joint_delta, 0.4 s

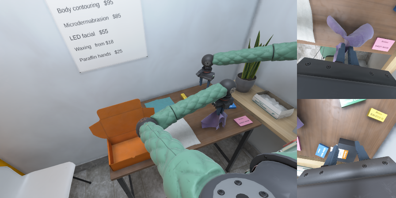R joints 83 52 -97 95 84 -78 -67, 815 -332 182, 0 0 -100, 93 37 0, 48. L joints 59 5 -82 104 60 -101 84, 552 -244 153, 0 0 -100, -17 -99 0, 10. Torso joints 810. Base. Camera 100 354 856, 74 -22 -64, -38 -92 -12

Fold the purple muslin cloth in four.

R500500500501500500500500 L528501487505528512515495 B500500500
